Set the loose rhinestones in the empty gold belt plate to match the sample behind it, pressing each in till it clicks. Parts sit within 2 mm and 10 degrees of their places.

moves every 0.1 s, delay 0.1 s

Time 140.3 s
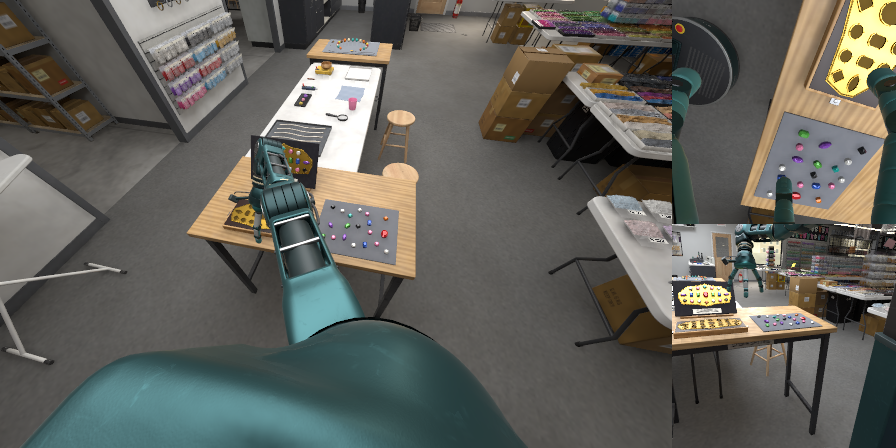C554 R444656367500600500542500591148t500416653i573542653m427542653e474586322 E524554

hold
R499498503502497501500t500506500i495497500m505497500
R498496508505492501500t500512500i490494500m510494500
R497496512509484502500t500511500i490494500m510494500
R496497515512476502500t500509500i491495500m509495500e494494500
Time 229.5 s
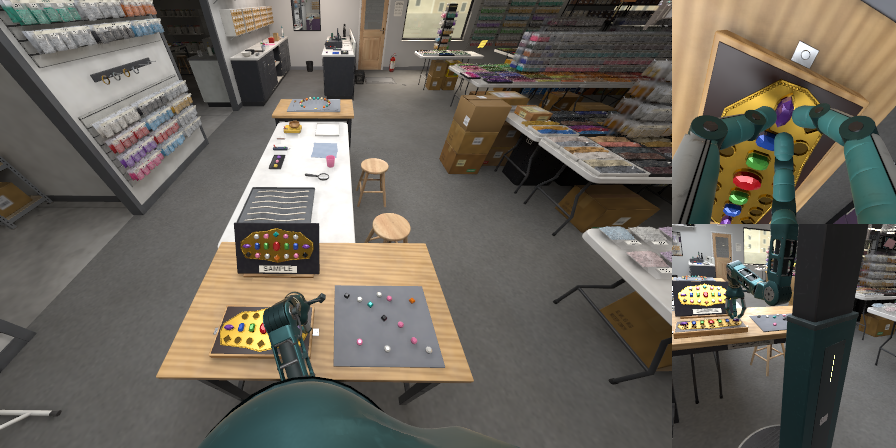C545 R466695324500600500489500401017t500484653i515509653m485509653e491654248 E481545

Rt500506500i495497500m505497500
R500501500t500506499i495497499m506497499
R500502500t500506499i495497499m506497499
R500505500i495497500m505497500
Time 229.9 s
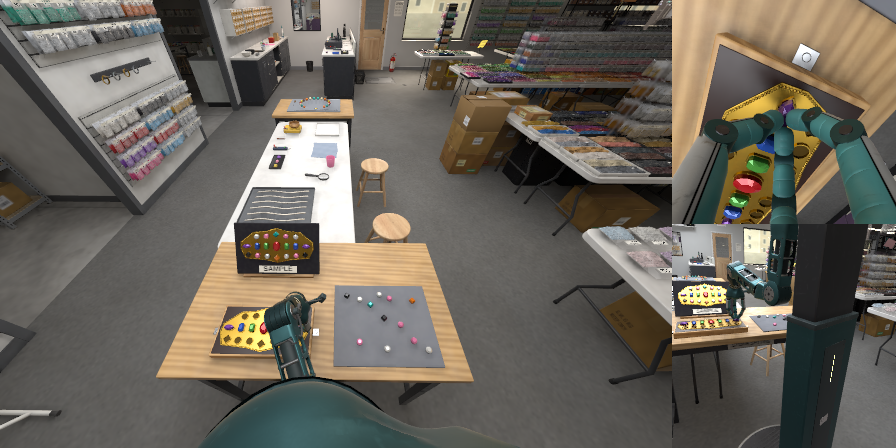C545 R467696324500600500489500401002t500492653i508505652m492505653e491654248 E481545

R500508500t500501499i499499499m501499499
R500512499t500505498i495497497m505497497
R501515499i495497497m506497497
hold
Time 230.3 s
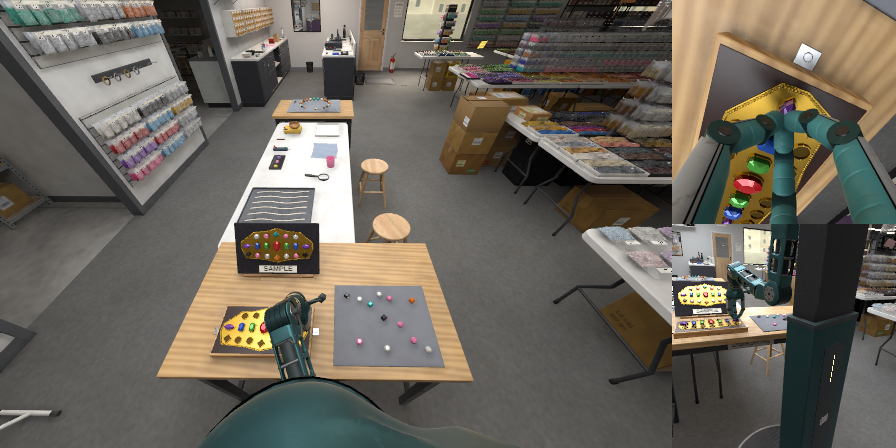C545 R466697325500600501489501401000t500492653i507504652m493504652e491654249 E481545

R501513500
hold
hold
R501504500t500502498i498499499m503498499
R502496500t500492500i507504501m493504501
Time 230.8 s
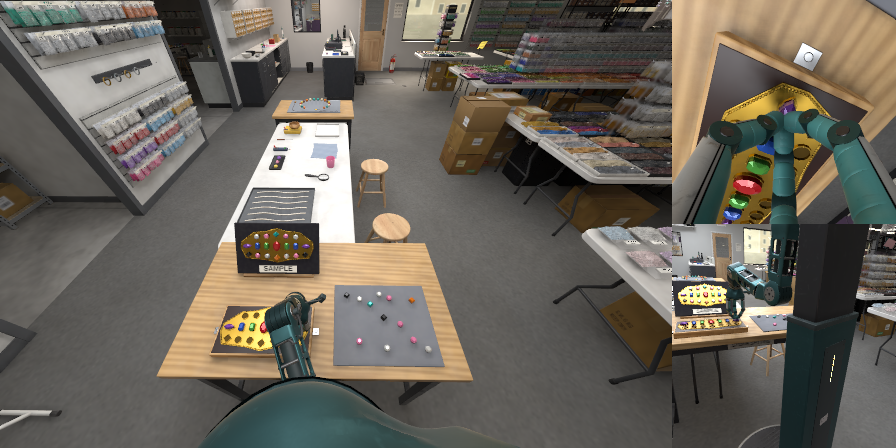C545 R466697326499600501490501401000t500493653i507504652m493504652e491654250 E481545

R507489502499501499500t500483500i516509501m484509501
R515484505500503500500t500479500i518510500m481511500
R531484510500507500500m486508500
R545487516500510500500i507504500m493504500
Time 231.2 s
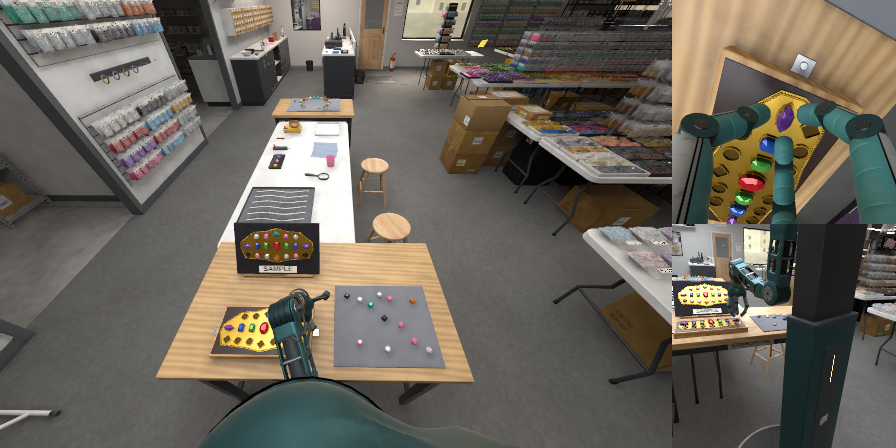C545 R473692326500600500485500401038t500472653i523513652m476514652e491654250 E481545

R554492521500512500500
R558498523500512500500
R560501523500513499500
R560503522500513499500
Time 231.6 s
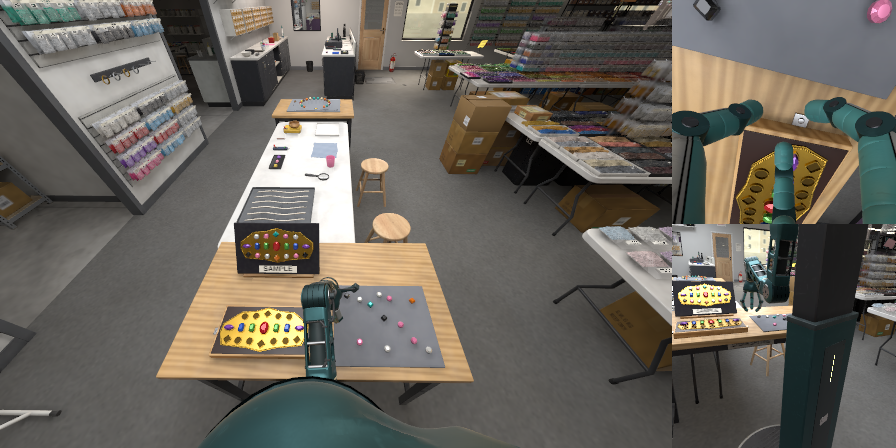C545 R497690335499600499468499405043t500470653i526515652m474515652e493653256 E481545

R559506521501513499500
R558509521501512499500
R555514520500512499500
R549518519500511499500
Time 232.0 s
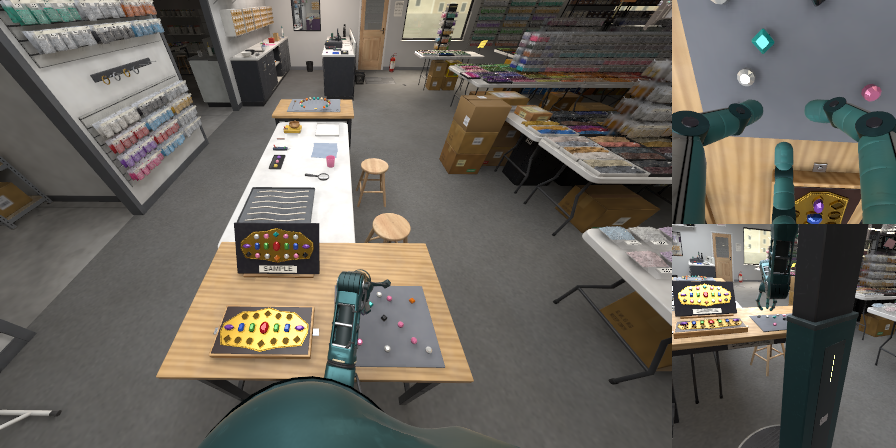C545 R521694344499600499451499413043t500470653i526515652m474515652e499651266 E481545

R534520513501507499500
R519519508501504499500
R507512503
hold
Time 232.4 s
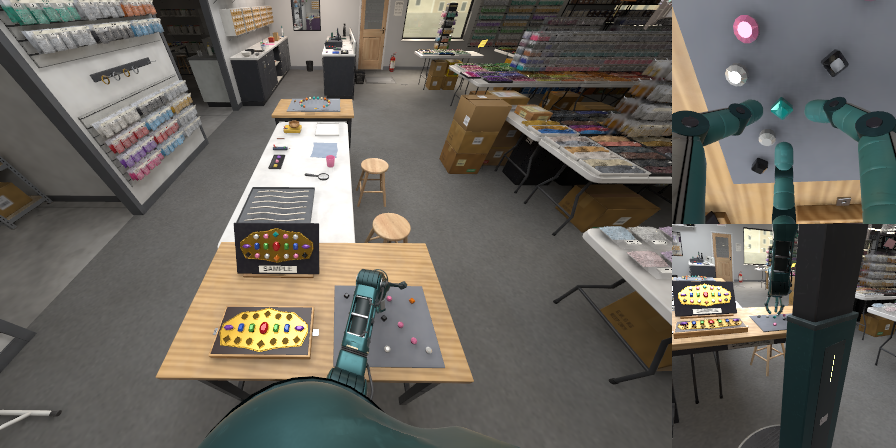C545 R531701348499600499445499417043t500470653i526515652m474515652e502649271 E481545

hold
hold
R500511500t500503500i498499500m502499500
R500519500t500509500i493496500m507496500
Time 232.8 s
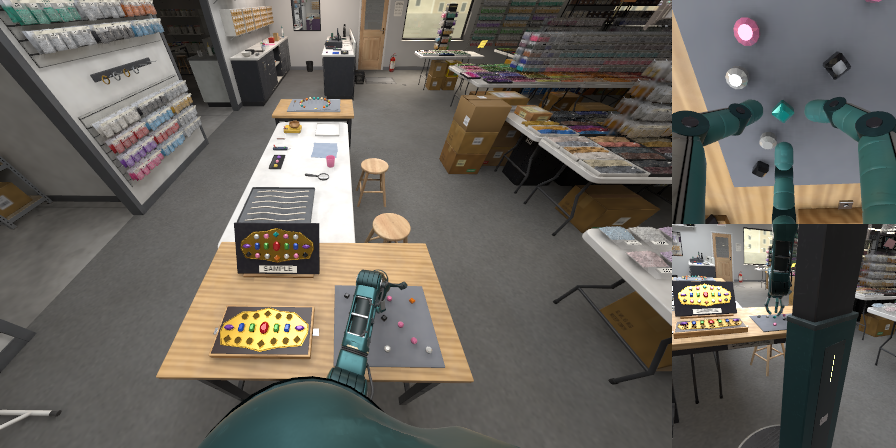C545 R531702348500600500445500417042t500471653i526515652m475515652e502649270 E481545

R499517500t500512500i490494500m510494500
R499509501t500512500i490494500m511494500
Rt500506500i496497500m505497500
Rt500504500i496497500m505497500
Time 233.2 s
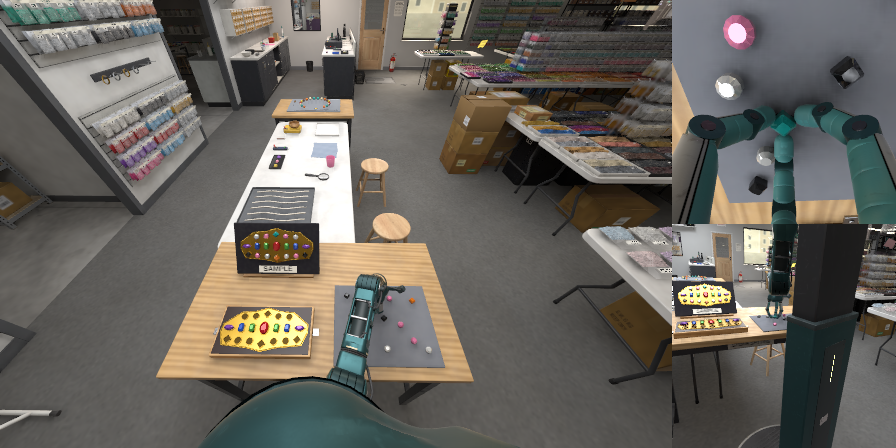C545 R531707348500600500445500417019t500483653i516509653m484509653e502649270 E481545

Rt500503498i496498498m504498498
Rt500507496i491495495m509495495
Rt500510495i488493493m513492492
Rt500510495
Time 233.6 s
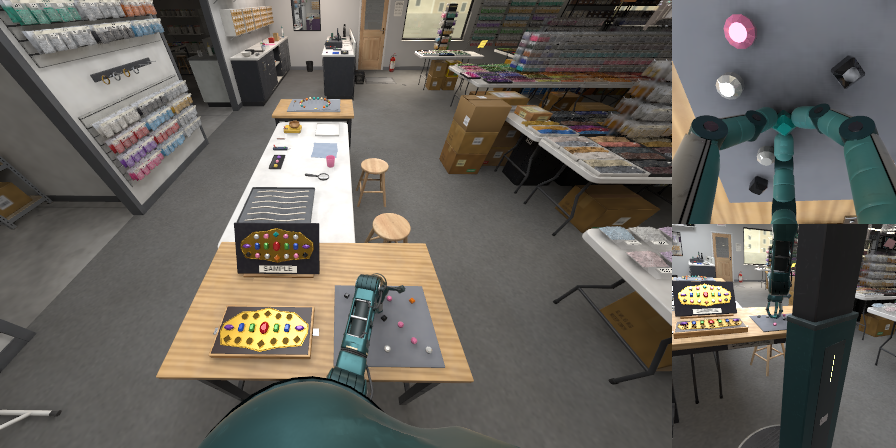C545 R531707348500600500445500417016t500484652i514508652m485509652e502649270 E481545

Ri488493494m513492493
hold
hold
R497491499
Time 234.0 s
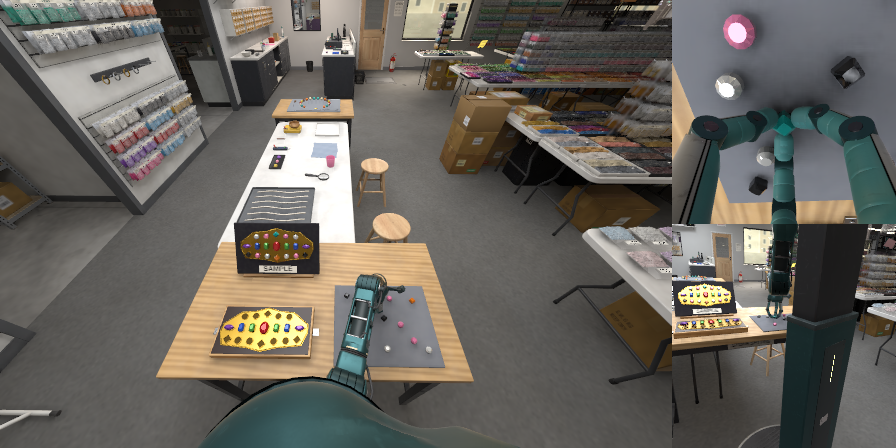C545 R531707348500600500445500417016t500485652i514508652m485508652e502649270 E481545

R491481499
R475474497
R459472495
R446476493
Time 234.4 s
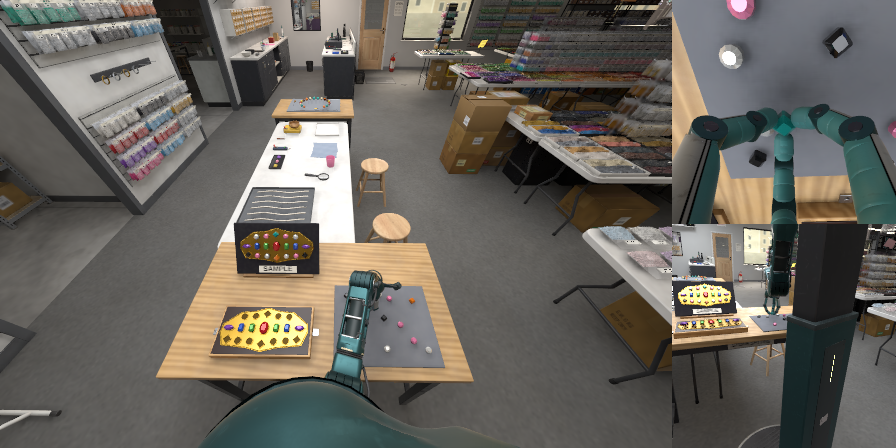C545 R521698347500600500445500417016t500485652i514508652m485508652e498650268 E481545

R440481493
R437486493
R437490493
R437493493
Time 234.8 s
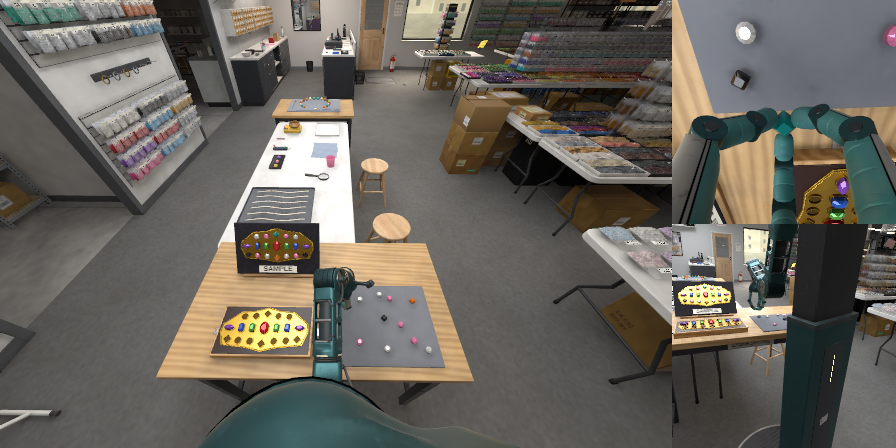C545 R496691344501600500445501417016t500485652i514508652m485508652e492651265 E481545

R436495493
R436496493
R436498492
R436500492
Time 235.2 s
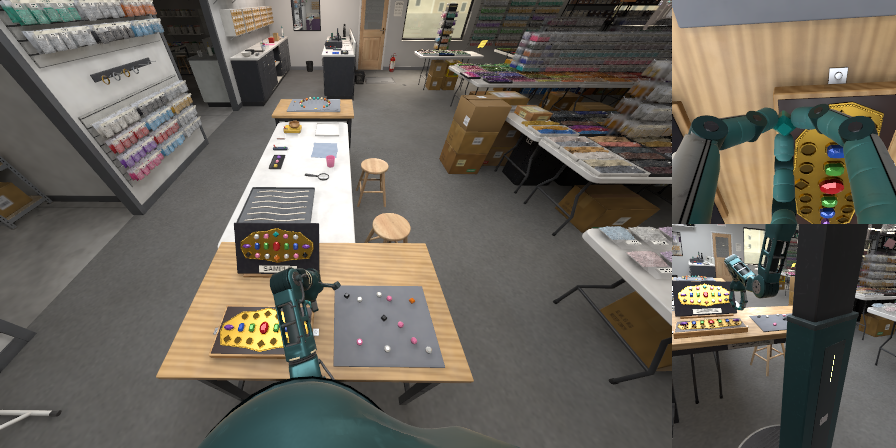C545 R472689341501600500445501417016t500485652i514508652m485508652e486650267 E481545

R436502493
R439505493
R444507493
R458510495
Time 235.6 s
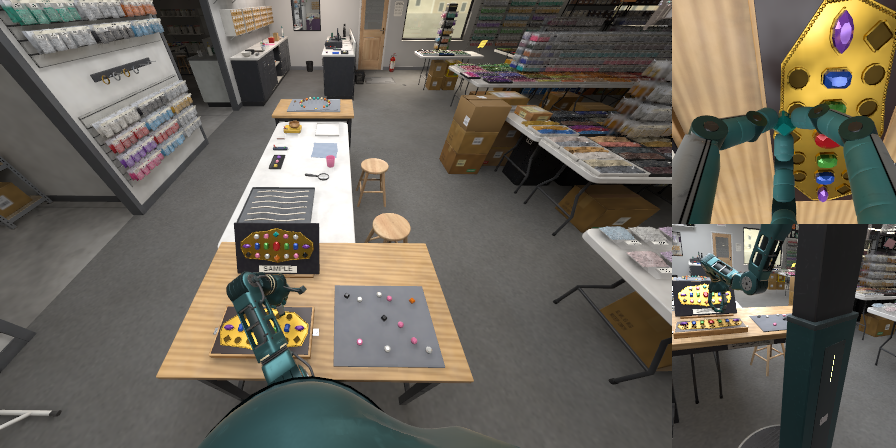C545 R444691338501600500445501417016t500485652i514508652m485508652e472646271 E481545

R473510497
R488507499m513491493
R497502500
hold
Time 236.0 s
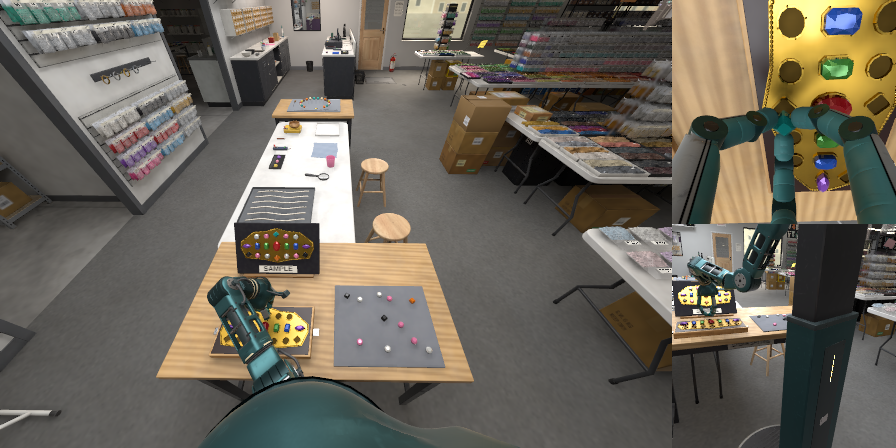C545 R436694337500600500445500417016t500485652i514508652m485508652e469645272 E481545

hold
R500509500500502500500
R499517500500503500500
R499515500
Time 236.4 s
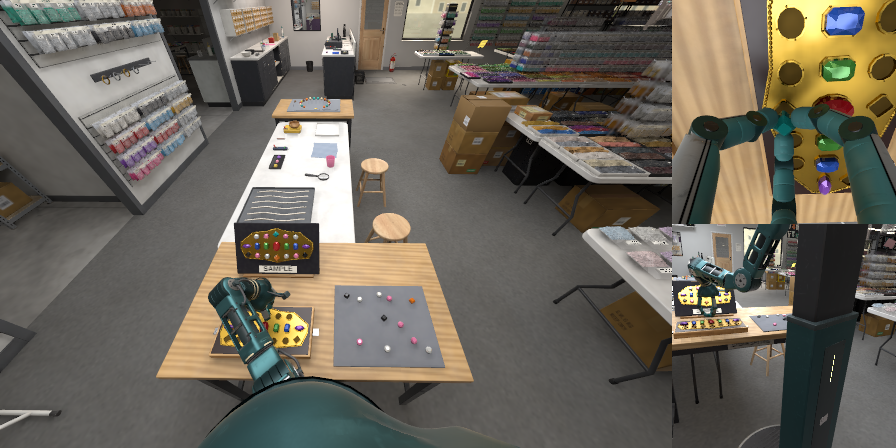C545 R436697337500600500443500418016t500485652i514508652m485508652e469645272 E481545

R499508501i488494494m513491492
R500504501
hold
R500500500
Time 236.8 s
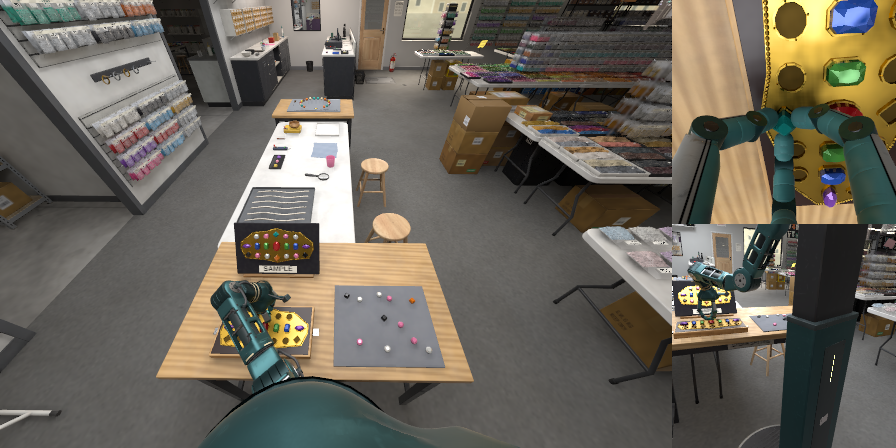C545 R436700337500600500442500418016t500485652i514508652m486508652e468645272 E481545

hold
Rt500507497i491495496m510493495
Rt500502499i497498498m503498498
R500501500t500499500i501500500m499500500
Rt500499500
R500501500t500498500i501501500m499501500
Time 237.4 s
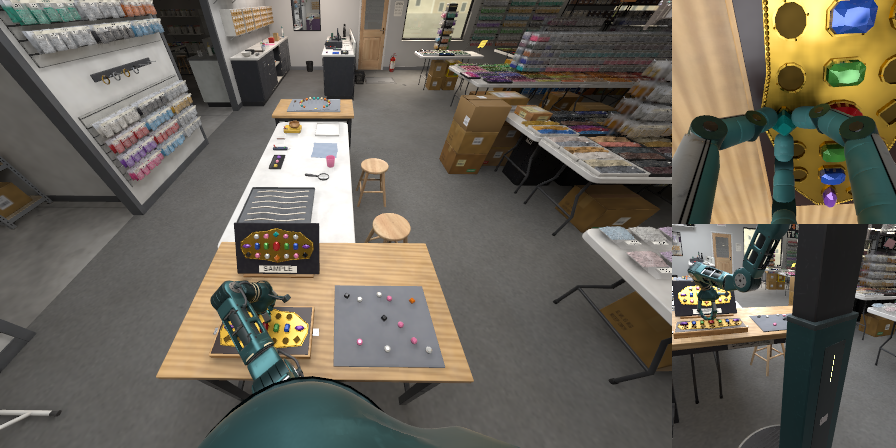C545 R436700337500600500443500418018t500484652i515509652m484509652e468645272 E481545

Rt500498500i502501500m498501500
R500500500t500497500i502501500m498501500
R500498500t500498500i502501500
R500496500
R500489500t500499500
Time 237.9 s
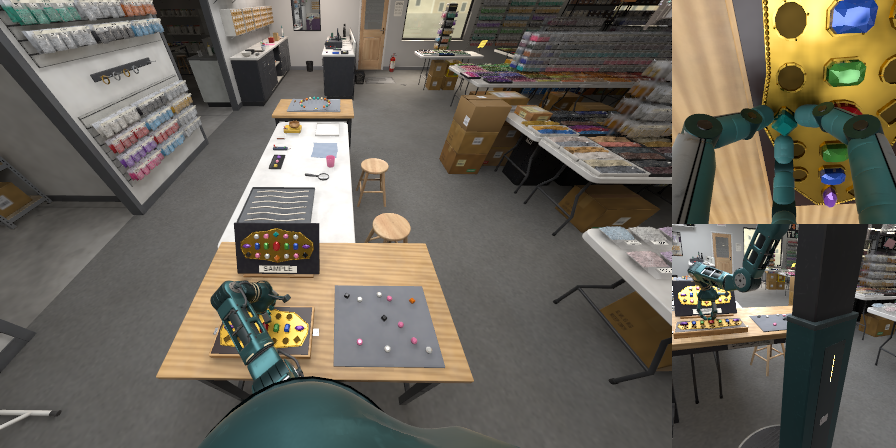C545 R436700337500600500442500418024t500480652i518510652m482510652e469645272 E481545

R500484500t500498500
R500488500m499500500
hold
hold
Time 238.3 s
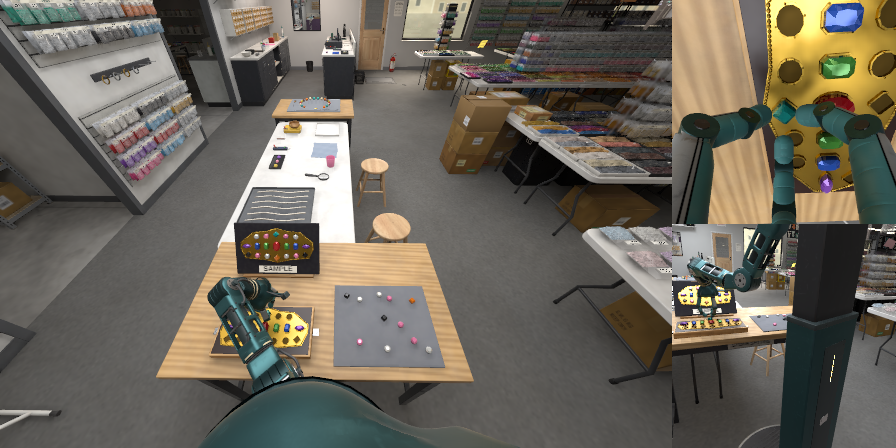C545 R436695337500600500443500418026t500478652i518511652m481511652e468645272 E481545

R500500500i501500500
Rt500502500i498499500m502499500
Rt500504500i496498500m504498500
R501501500t500504500m504498500
R501502500t500504500i496498500m504497500
Rt500504500i496498500m504497500
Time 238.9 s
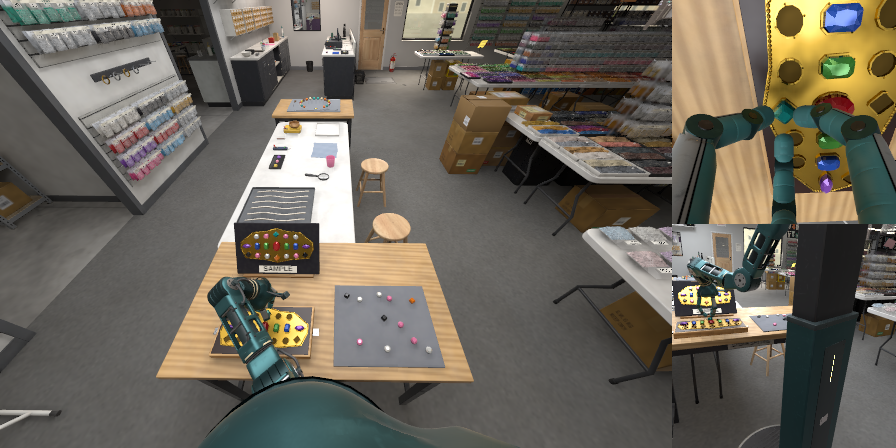C545 R436695337500600500443500418020t500482652i516509652m484509653e468645273 E481545

R500501500t500504500i496498500m504497500
R500501500t500504500i496498500m505497500
R500502500t500504500i496498500m505497500
R500502500t500504500i496498500m505497500
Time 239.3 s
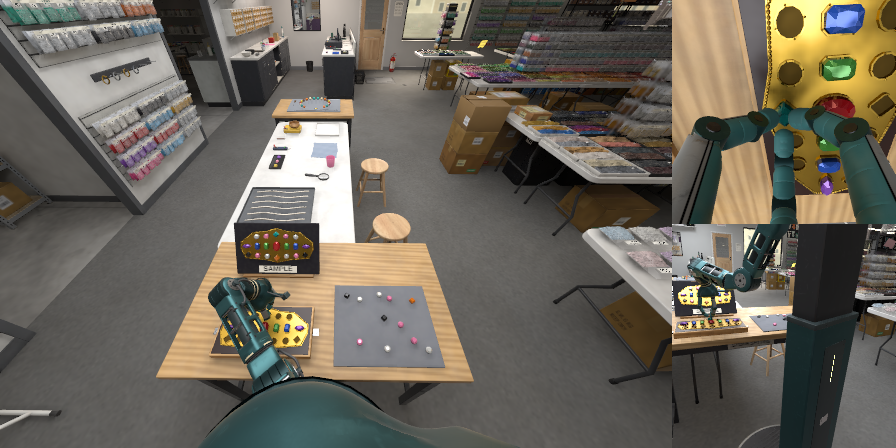C545 R436696337500600500442500418010t500487652i511507652m489506653e468645272 E481545

R500505500t500504500i496498500m505497500
R500508500t500504500i496497500
R501511500t500505500i499500500m501499499
R501513500t500501500i497498499m504498498
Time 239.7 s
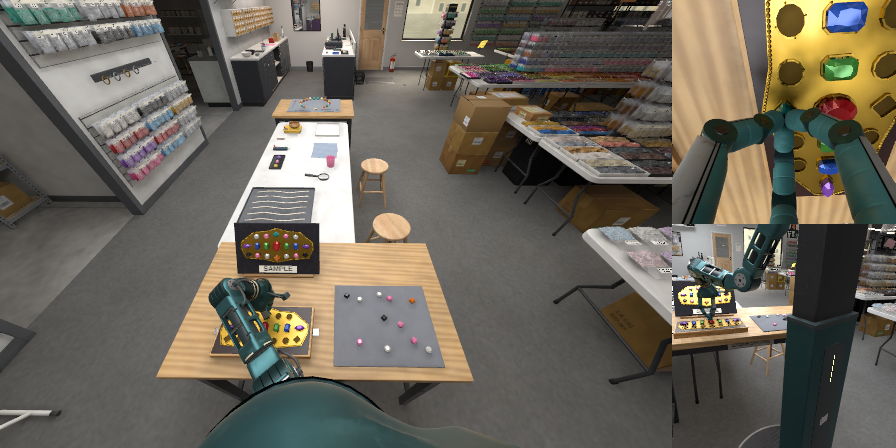C545 R436697337500600500443500418002t500491652i509505653m493504654e468645273 E481545

Rt500505497i491495495m510494494
hold
Rt500504497
hold
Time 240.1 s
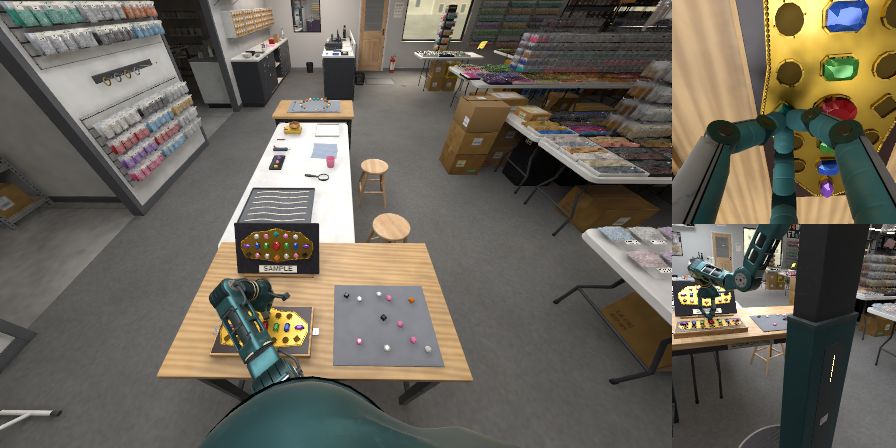C545 R435697338499600501443500418001t500493652i509505653m492505653e468645274 E481545

hold
R502504501t500497500i497498497m503498497
R503496500t500485501i508505499m491505499
R508489499t500483501i516509500m483510500
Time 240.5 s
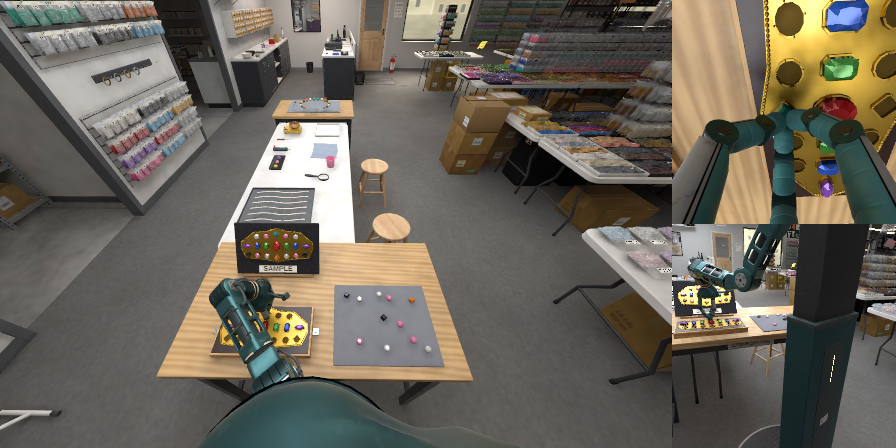C545 R436697338499600500443500418001t500492651i509505652m492504653e468645274 E481545

R516484496t500482501i517510502m482510501
R534485490500501500500i511506501
R549488486m495503500
R558492484
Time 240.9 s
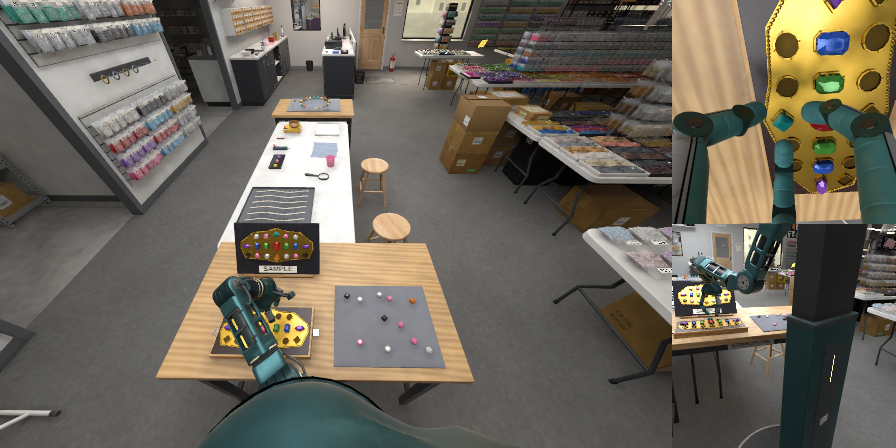C545 R446691334500600500442500419041t500471653i525514653m475514653e476649267 E481545

R561496484
R562500484
R562501484
R563503483
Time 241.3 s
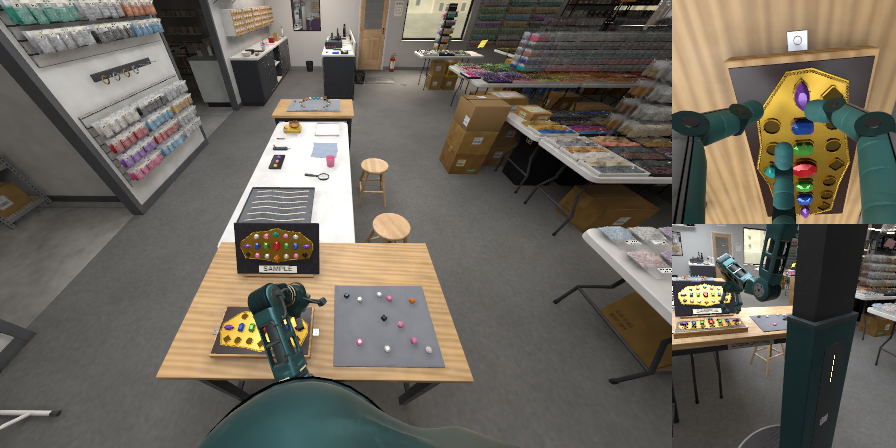C545 R471690327499600500442499419043t500470653i526515653m474515653e489653254 E481545

R563504483
R562507483
R561510484
R558514484
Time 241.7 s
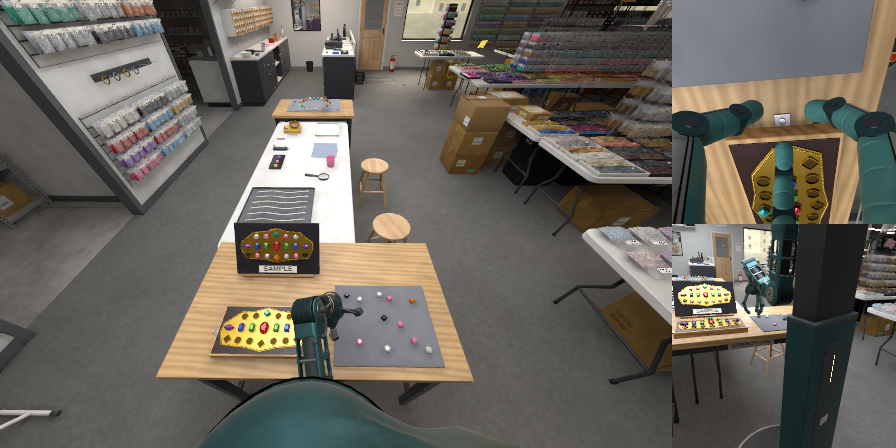C545 R494691321499600500442499419043t500470653i526515653m474515653e493654245 E481545

R552517486
R538519490
R522518494
R509511497
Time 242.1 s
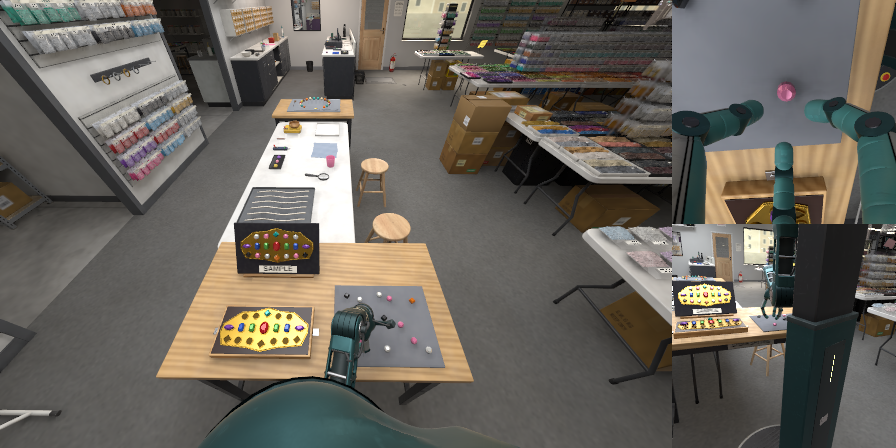C545 R516698316499600500442499419043t500470653i526515653m474515653e493654238 E481545

hold
hold
hold
R500511501t500506500i495497500m505497500
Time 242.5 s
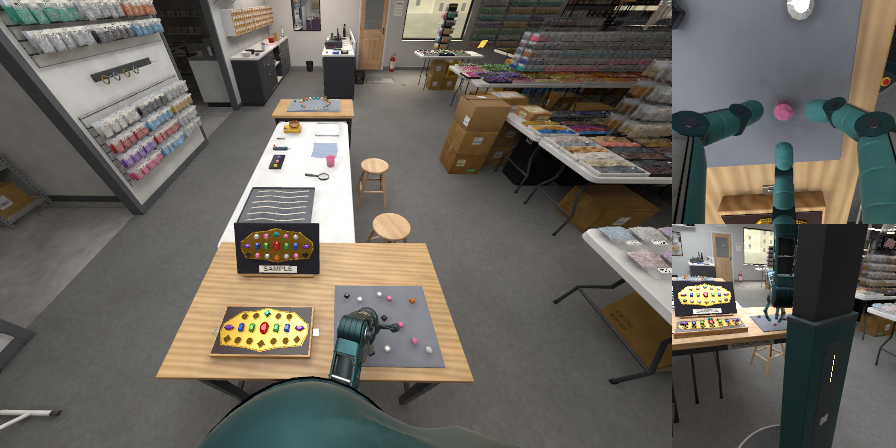C545 R518701315500600500442500419043t500470653i526515653m474515653e492654237 E481545

R500520501t500512500i490494500m510494500
R499518500t500512500i489494500m511494500
R499509500t500503499i497498499m503498499
R500503500t500505498i493496497m507496497
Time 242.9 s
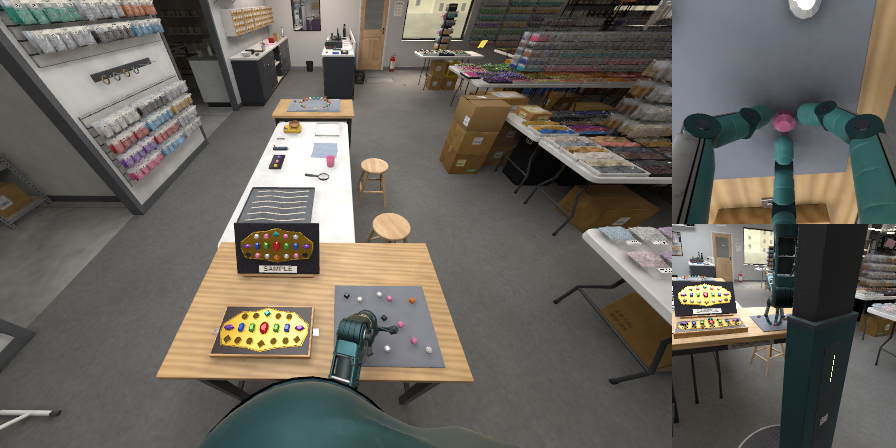C545 R518707315500600499442499419021t500482653i517510653m483510653e492654237 E481545

Rt500509497i489494495m511494495
Rt500512495i486492493m514492493
hold
R499499500
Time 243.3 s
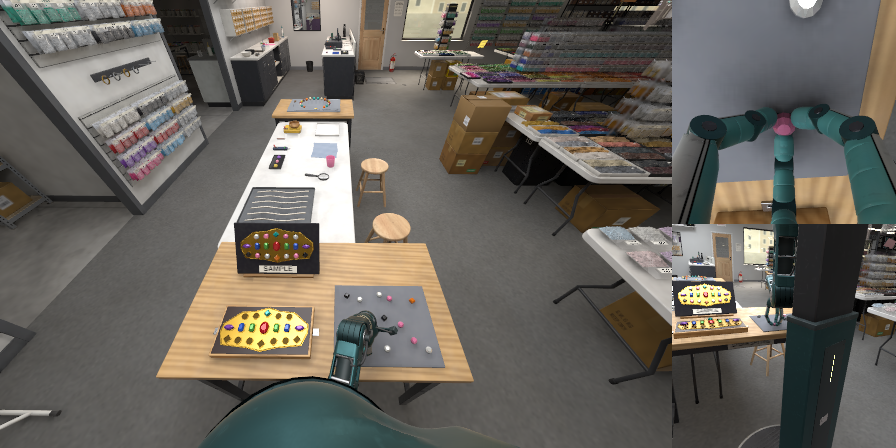C545 R518707315500600500442500419016t500484652i514508651m486508651e492654237 E481545

R497491501
R491482502t500509496
R476474506500498500500
R461472509500496500500
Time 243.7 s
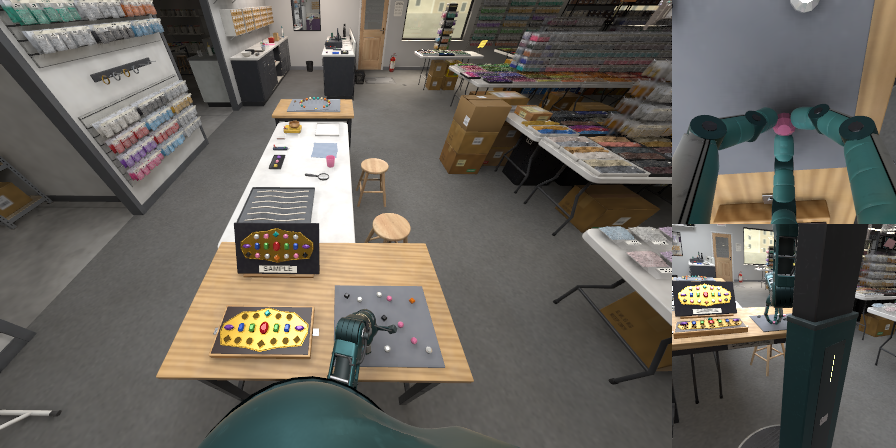C545 R515702315500600500442500419015t500484652i514508651m486508651e493654237 E481545

R449475512500495500500
R442481513500494500500
R439486513500494501500
R438490513499494501500
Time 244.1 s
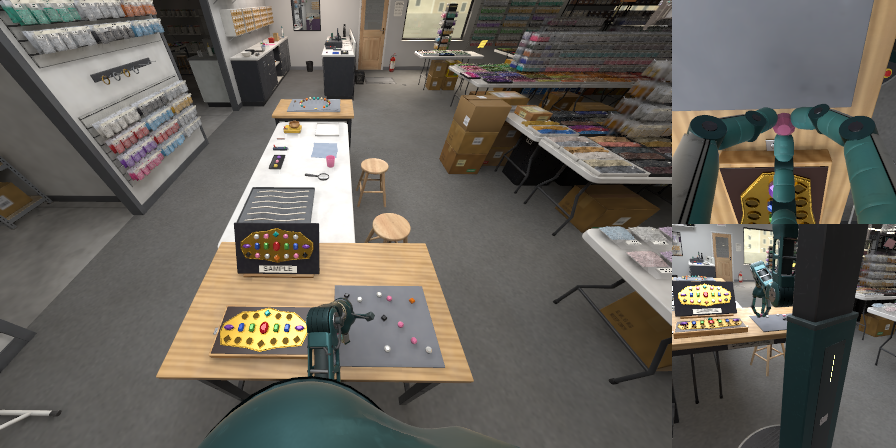C545 R494693320501600501449501414015t500484652i514508651m486508651e493654244 E481545

R438493514499494501500
R437495514500494501500
R437497514500494501500
R438498514500494501500
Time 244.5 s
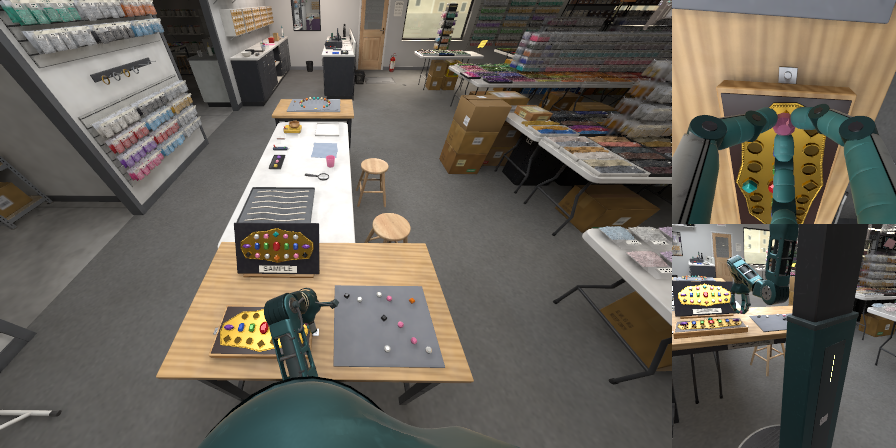C545 R468690326501600500456501410015t500484652i514508651m486508651e486653256 E481545

R438500514499494501500
R438502513500494501500
R440504513500494501500
R446506512500495501500
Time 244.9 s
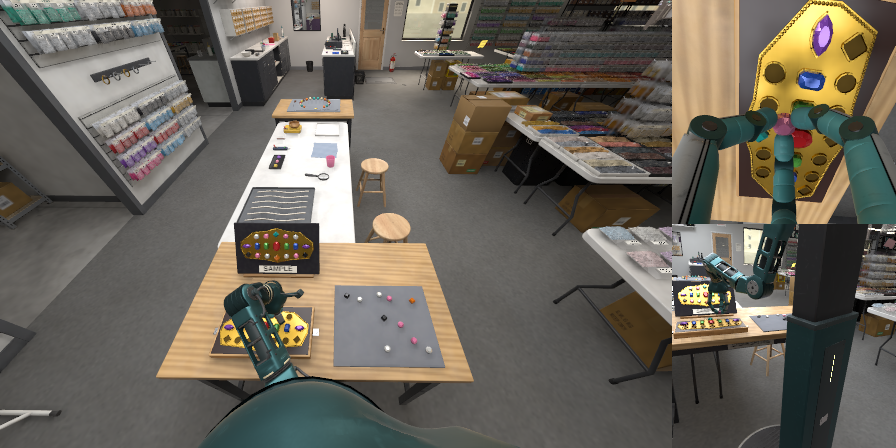C545 R445690331501600500463500407015t500484652i514508651m486508651e477649264 E481545

R459509509500496501500
R474510505
R489507502
R497502501
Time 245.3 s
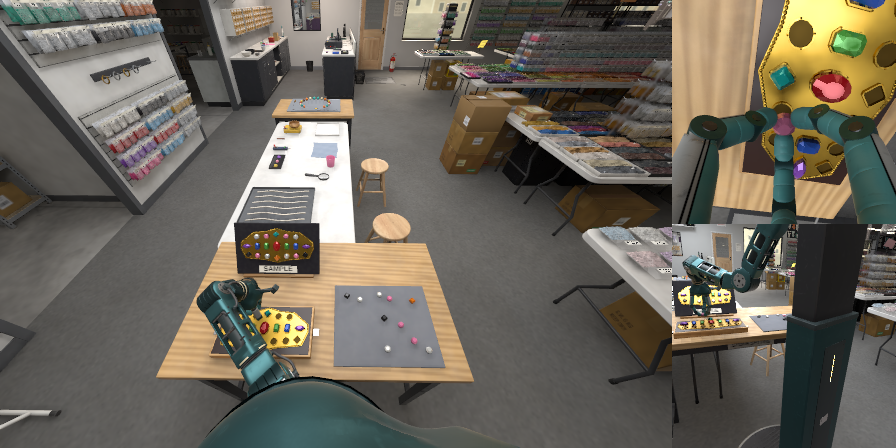C545 R427694335501600500469500405015t500484652i514508651m486508651e466644271 E481545

hold
R501500500500499500500
hold
R500500500
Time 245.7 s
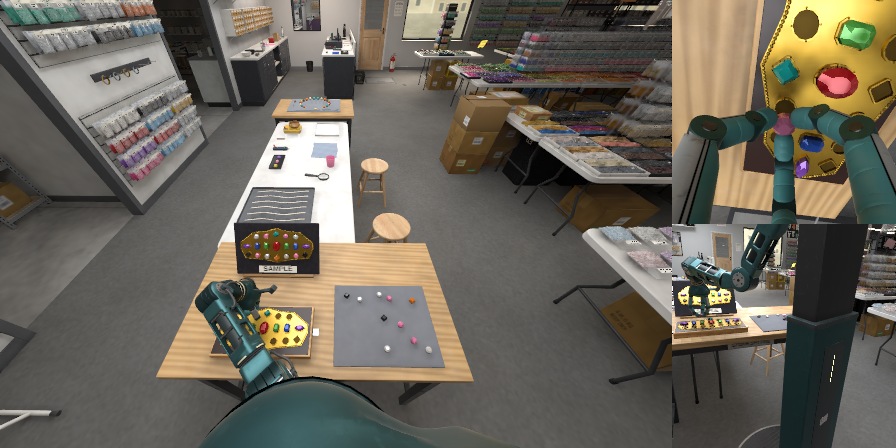C545 R426694335500600500469500405015t500484652i514508651m486508651e466644271 E481545

R500501500500501500500
R501508500500504500500
R501515500500506500500
R501515500
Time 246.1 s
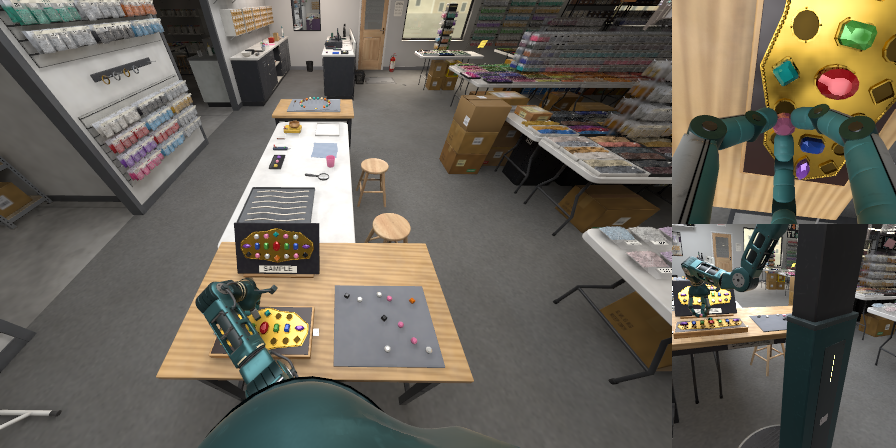C545 R426697335500600500466500406015t500484652i514508651m486508651e466644272 E481545

R500509500
R500504500
hold
hold
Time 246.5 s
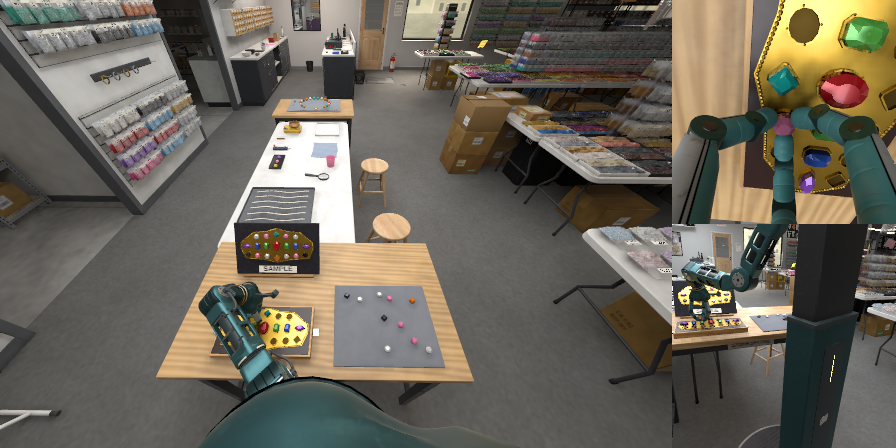C545 R427700335500600500464500407015t500484652i514508651m486508651e466644271 E481545

Rt500507497i491495496m509495496
R500501500t500503499i497498499m503498499
Rt500499500i501500500m499500500
R500501500t500499500
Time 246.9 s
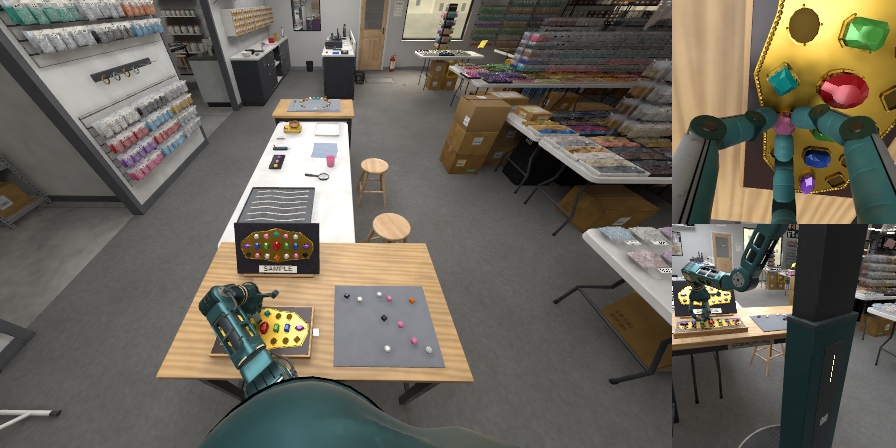C545 R426700335500600500464500407017t500483652i515509652m485509652e466644271 E481545

Rt500498500i501501500m499501500
Rt500498500i502501500m498501500
R500498500
R500496500
R500489500t500498500
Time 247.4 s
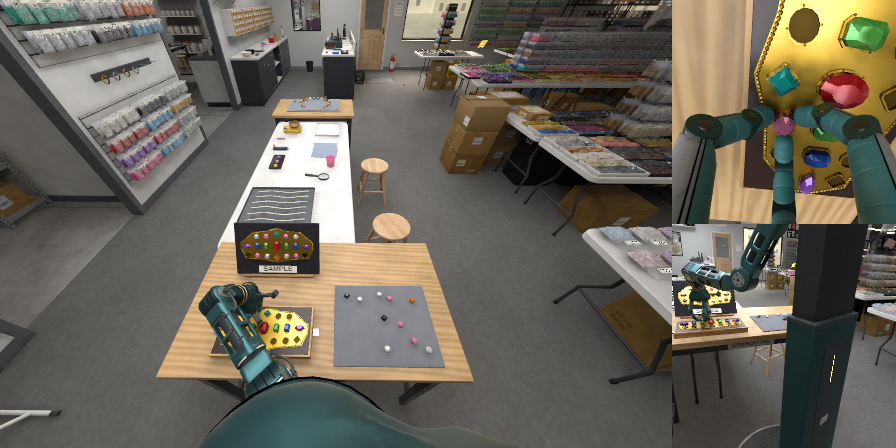C545 R426699335500600500464500407022t500481652i517510652m483510652e466644271 E481545

R500485500i501501500m499501500
R500488500
R500496500500501500500t500499500
hold
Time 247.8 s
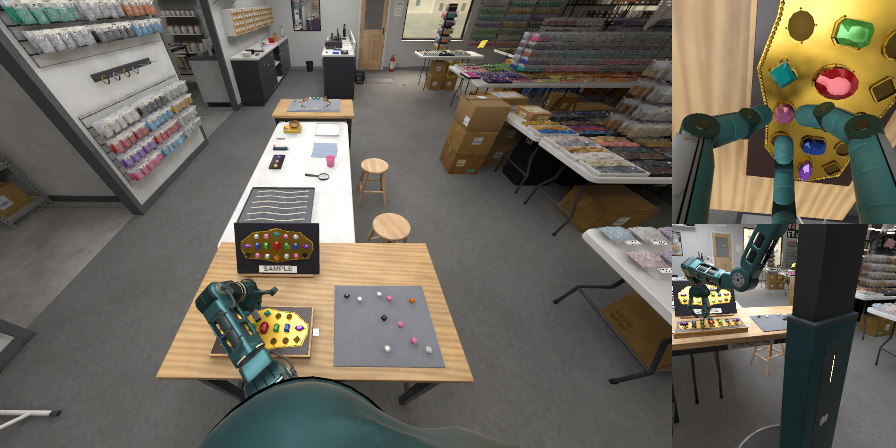C545 R426695335500600500463500407025t500479652i518510652m482510652e466644272 E481545

R500500500500500500500m499500501
Ri501500501
hold
R500500500t500502500i498499500m502499500
Rt500504501i495497500m505497500
R500501501
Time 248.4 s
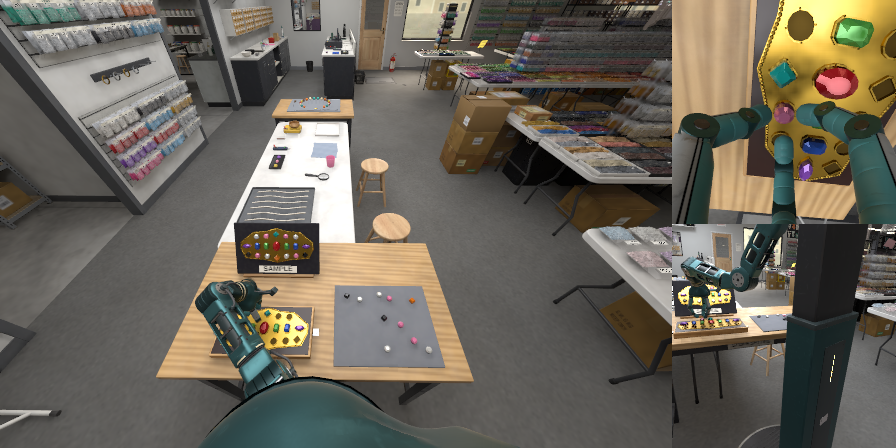C545 R426695335500600500463500407024t500480652i518510653m482510653e466644272 E481545

R499501500t500505500i496497500m505497500
R499501500t500506500i495497500m505497500
R500501500t500506500i495497500m505497500
R500502500t500505500i495497500m505497500
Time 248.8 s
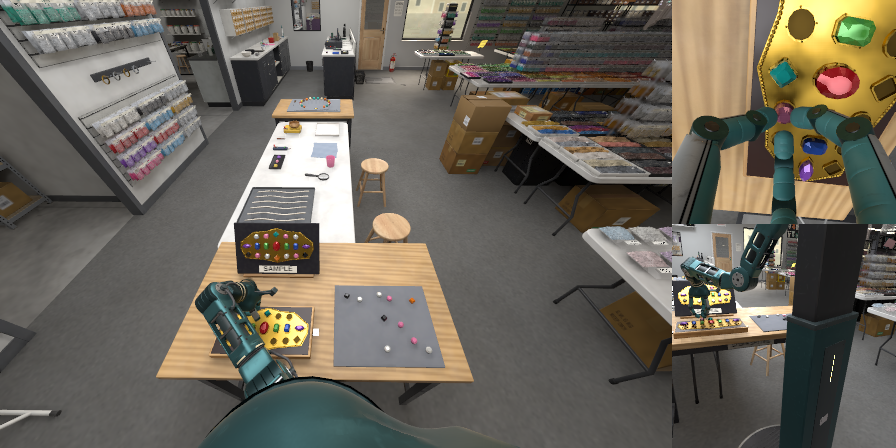C545 R426696335500600500463500407011t500486653i512507653m488507653e465644272 E481545

Rt500506500i495497500m505497500
R500502500t500506500i495497500m506497500
R500505500i497498499m503498499
R500508500t500505497i493496496m507496496
